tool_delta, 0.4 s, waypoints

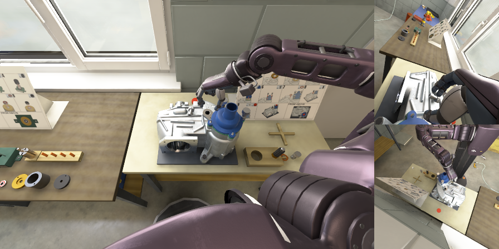R 70 361 312, -3 99 -12, -90 3 43, 34, tips 12 16 105, 20 62 105, 5 62 105, -8 34 55, -18 33 50. Base. Head -20 57. Camera 1351, 0 83 55, 100 0 0

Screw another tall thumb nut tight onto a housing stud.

R447569547508549478501t500500500i500500500m500500500r500500500l501500500 B500500500
